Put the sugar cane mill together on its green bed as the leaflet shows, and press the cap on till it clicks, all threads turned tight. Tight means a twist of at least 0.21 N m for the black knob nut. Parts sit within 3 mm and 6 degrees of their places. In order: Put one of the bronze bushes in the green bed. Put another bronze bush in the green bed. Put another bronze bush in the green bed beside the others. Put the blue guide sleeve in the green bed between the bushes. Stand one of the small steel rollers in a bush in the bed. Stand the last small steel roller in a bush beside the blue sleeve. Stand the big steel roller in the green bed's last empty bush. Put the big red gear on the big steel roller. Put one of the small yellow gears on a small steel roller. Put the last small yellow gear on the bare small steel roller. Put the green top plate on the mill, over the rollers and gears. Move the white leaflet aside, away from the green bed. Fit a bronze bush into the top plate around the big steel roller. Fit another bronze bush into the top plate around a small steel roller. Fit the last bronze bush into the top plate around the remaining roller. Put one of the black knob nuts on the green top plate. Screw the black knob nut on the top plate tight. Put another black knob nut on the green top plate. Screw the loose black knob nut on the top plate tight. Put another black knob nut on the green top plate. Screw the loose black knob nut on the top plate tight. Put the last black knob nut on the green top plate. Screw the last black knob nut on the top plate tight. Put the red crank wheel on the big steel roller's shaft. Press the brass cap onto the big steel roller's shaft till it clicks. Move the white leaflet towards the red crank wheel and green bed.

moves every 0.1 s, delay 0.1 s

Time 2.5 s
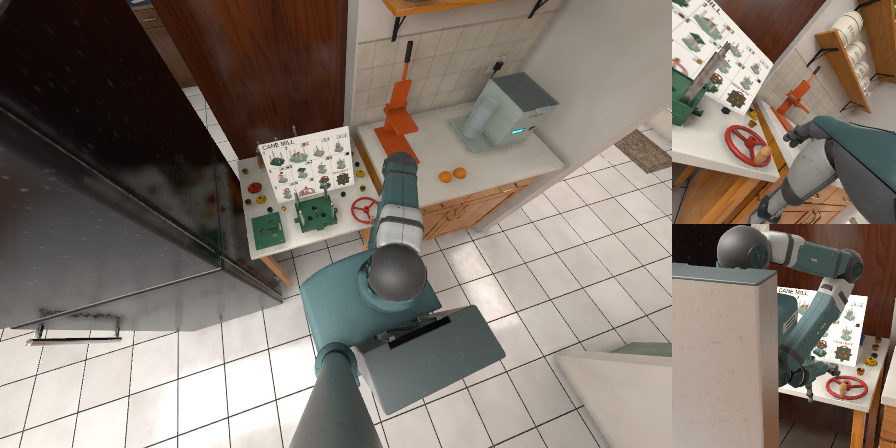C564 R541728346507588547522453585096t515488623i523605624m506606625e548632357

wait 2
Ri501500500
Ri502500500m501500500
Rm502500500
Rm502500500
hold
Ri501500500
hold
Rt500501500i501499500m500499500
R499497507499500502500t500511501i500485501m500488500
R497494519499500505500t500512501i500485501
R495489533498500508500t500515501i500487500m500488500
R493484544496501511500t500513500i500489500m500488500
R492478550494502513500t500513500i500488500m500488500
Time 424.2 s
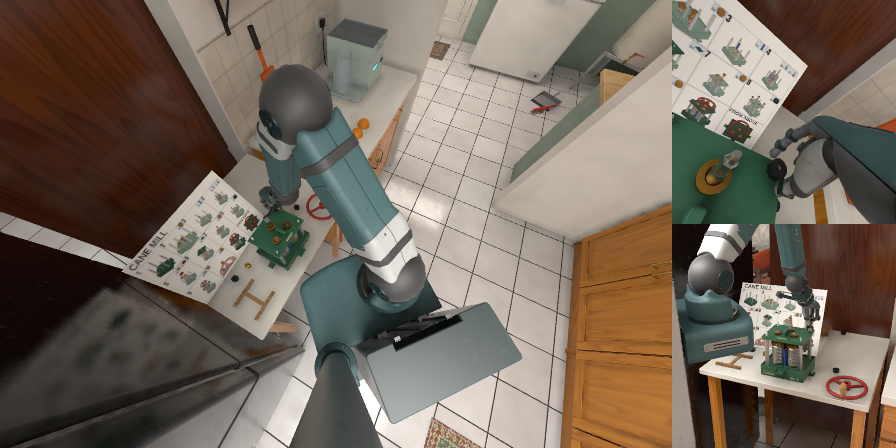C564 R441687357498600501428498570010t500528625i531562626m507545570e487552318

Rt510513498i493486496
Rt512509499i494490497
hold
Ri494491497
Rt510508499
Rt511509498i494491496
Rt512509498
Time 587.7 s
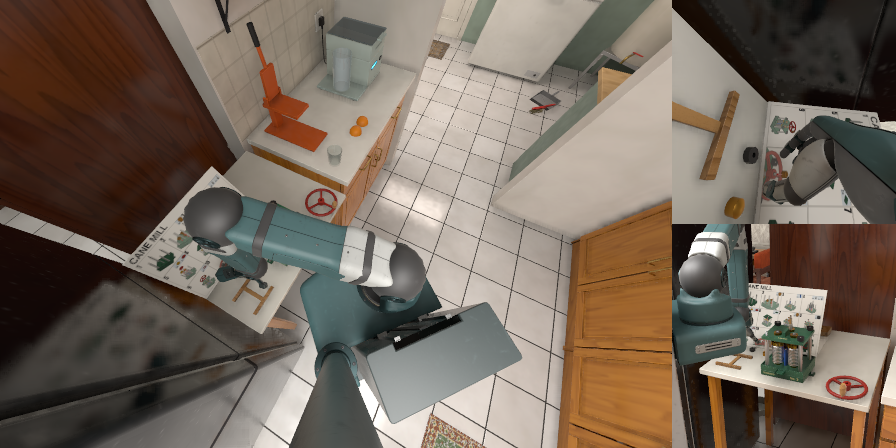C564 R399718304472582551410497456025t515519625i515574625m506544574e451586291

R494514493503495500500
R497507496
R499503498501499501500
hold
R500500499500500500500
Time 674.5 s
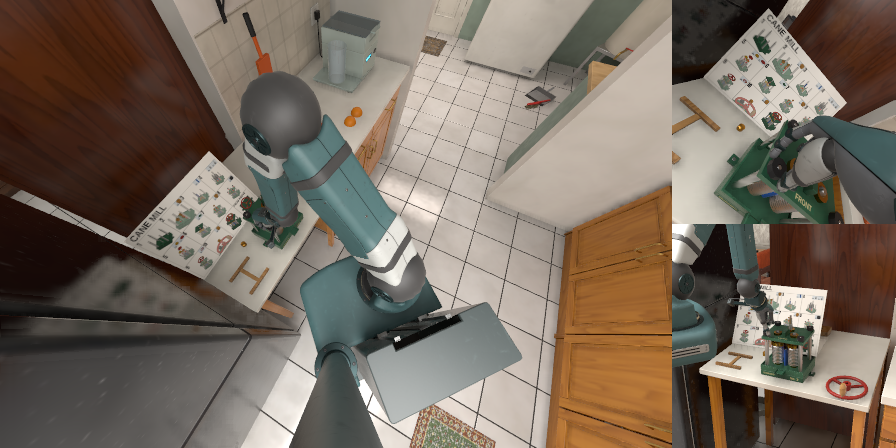C564 R440687337502600507413498550002t500535625i530560624m507544568e484550309

Rm500500501
Rt512508499i495492497
Rt513509498i494492496
Rt514509497i493492496
Rt515510497i493492496
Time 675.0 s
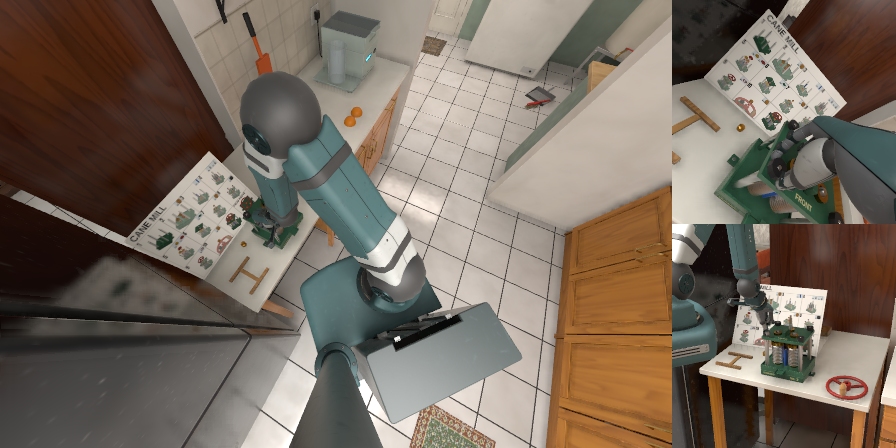C564 R440687337502600507413498550003t502534625i526561625m507544569e484550309

Rt516510497i494491497
Ri495491497
Rt516512497
Rt512498501i496503500
Rt513496501i497506500m500500501
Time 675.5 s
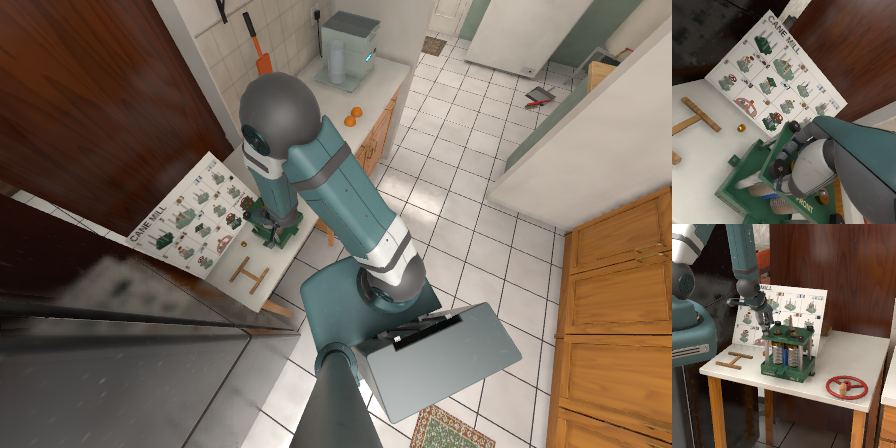C564 R440687336502600507413498549008t504530624i517563625m507544569e484550309

Rt511495501i497507500
Rt502498500i501504500
Rt491500500i509501500
Rt485505500i515496500
Rt485508500i515492500
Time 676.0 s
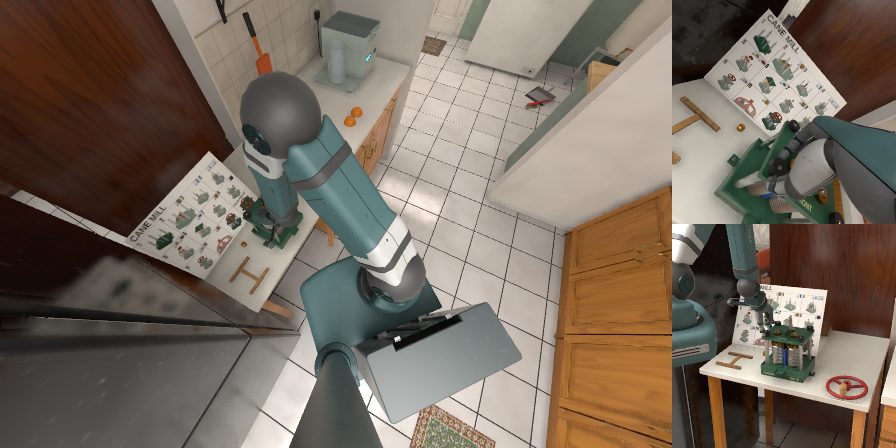C564 R440687337502600507413498550017t513525625i517570625m507544570e484550309

Rt492509499i508491499
Rt501511499i499490498
Rt509513499i494488497
Rt510513499i493488497
Rt511508500i494491498
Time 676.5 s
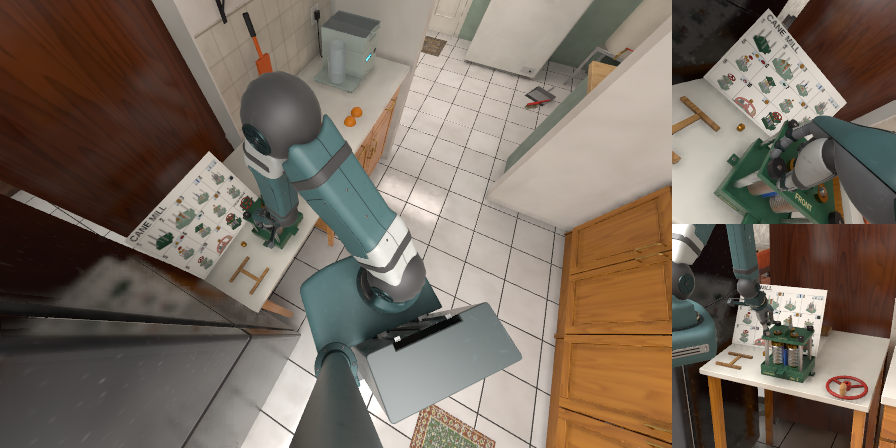C564 R440687337502600507413498550002t501535625i529560624m507544570e484550309

Rt511508499
Rt512508498i494492496
Rt513509498i494492496
Rt514509497i493492496
Rt515510497i493492497
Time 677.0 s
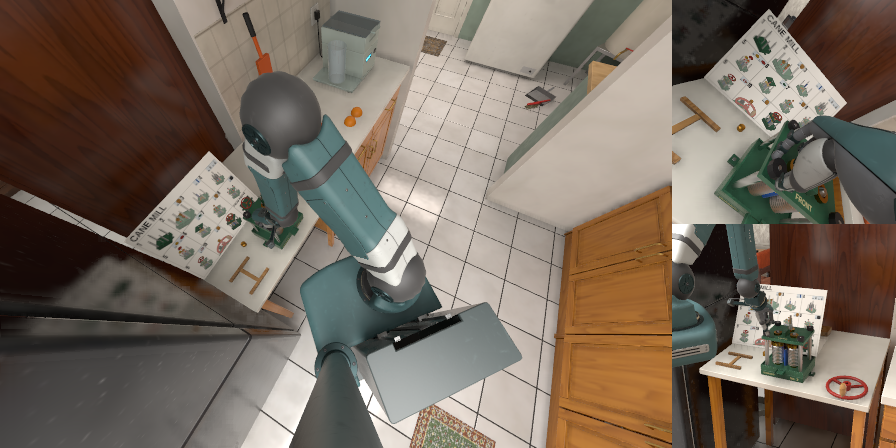C564 R440687337502600507413498550004t502533625i525561625m507544570e484550309

Rt516511497i494491497
hold
Rt516513497
Rt513508499i499494498
Rt513499501i498502500
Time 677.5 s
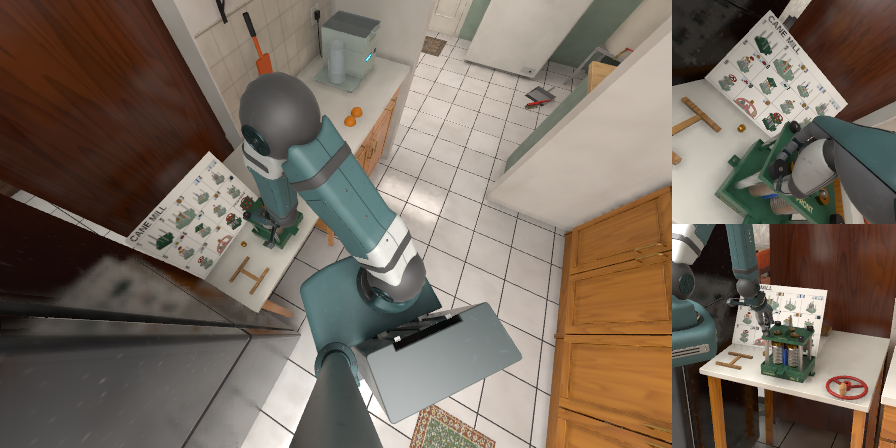C564 R440687336502600507413498549008t504530624i517563625m507544570e484550309

Rt512495501i497507500
hold
hold
Rt500499500i500502500
hold
Rt500499500i500499500
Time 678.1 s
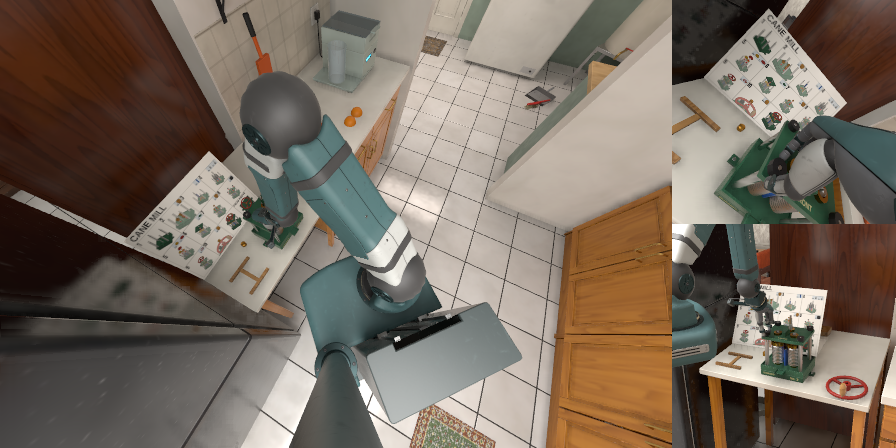C564 R440687337502600507413498550017t516525625i515570625m507544570e484550309

Ri500499500m500500502
Rt499499499
Rm499500502
Rt499493499i500506500m499500502
hold
Rt500494500m500500502
hold
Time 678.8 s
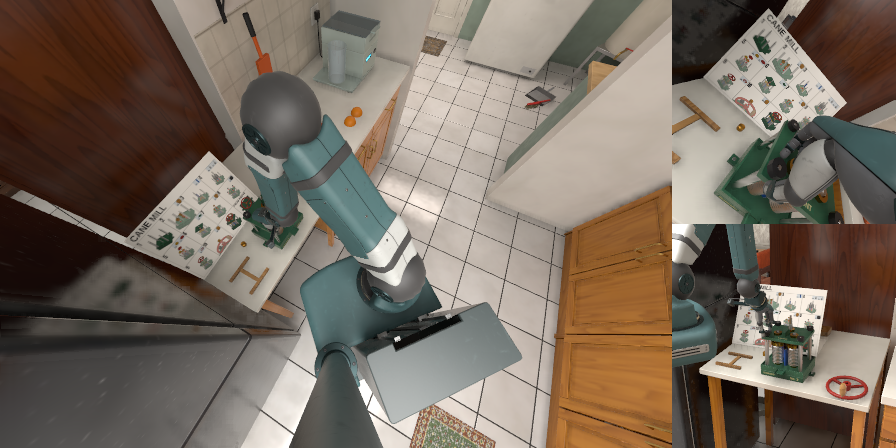C564 R440687337502600507413498550026t515519624i515575625m506544573e484550309

R501494501
R501482502
R508476511500505501500
R518478527499511503500
R527487541499517504500
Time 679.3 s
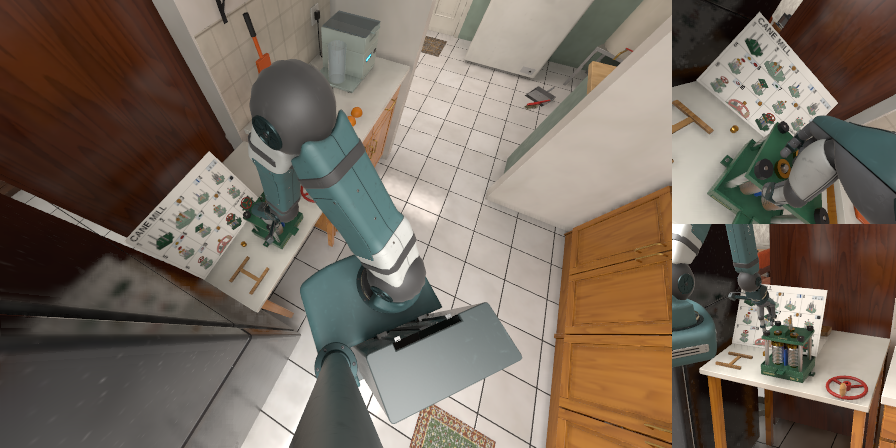C564 R443679342500600507417496556028t515517624i515576625m506544574e491544308

R530494547499519504500
R530499549499519504500
R530501550500519504500
R530506551500519505500
R529513550499519505500
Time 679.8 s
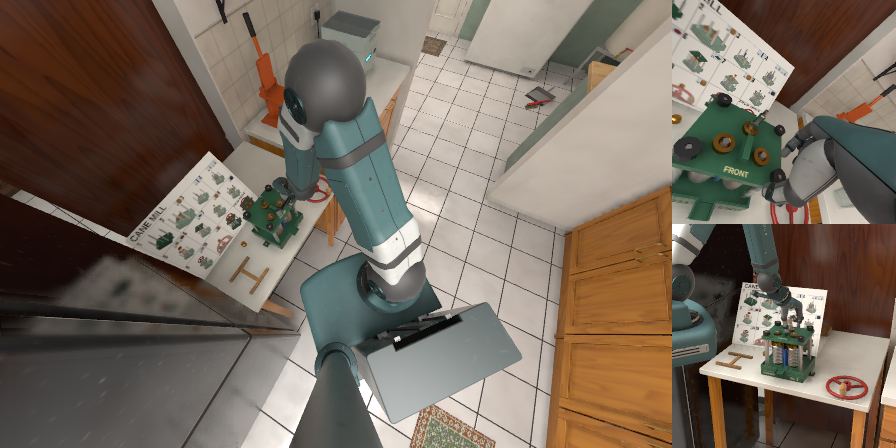C564 R456678363495600506438492578028t515517624i515576625m506544574e498545315

R527522547498519505500
R524531544497519506500
R522538540496518507500
R520542538496518507500
R520543538496518507500
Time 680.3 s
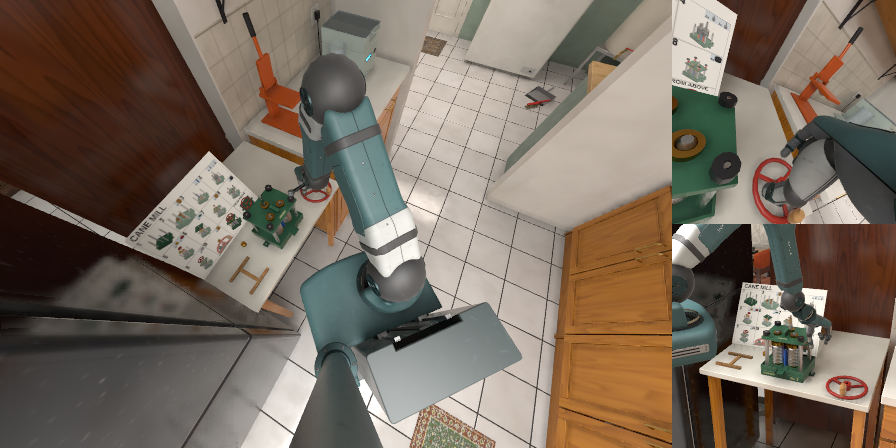C564 R467692385485599502467493594028t515517624i515576625m506544574e500557332

R519542539496518508500
R518539538496517507500
R517535536497515507500
R515530530498513506500
R512525523499510505500
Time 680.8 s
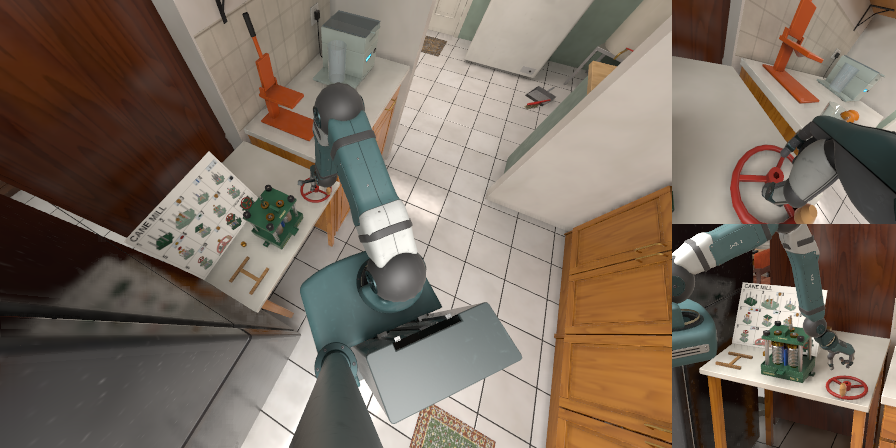C564 R474711403473596501497498600028t515517624i515576625m506544574e502577348

R509519515499507503500
R505513507
R503507503
R501503501
hold
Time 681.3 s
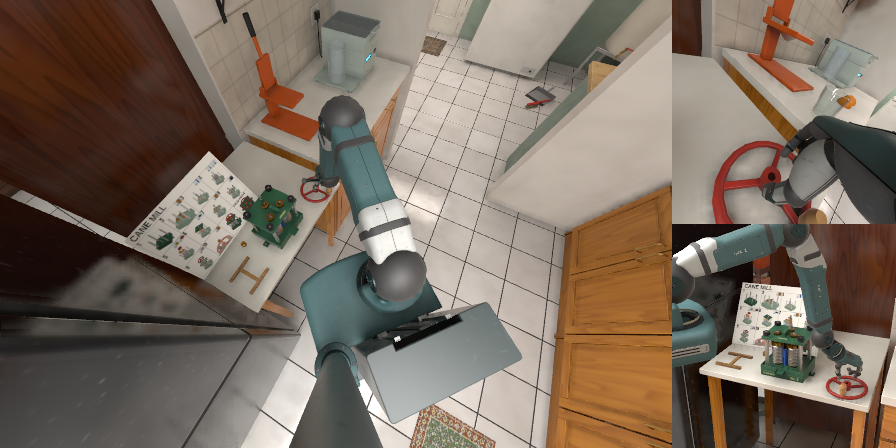C564 R477719409470595502505500600028t515517624i515576625m506544574e504586353

hold
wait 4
R500507500
R500514500
R499516500501500501500
R499514500
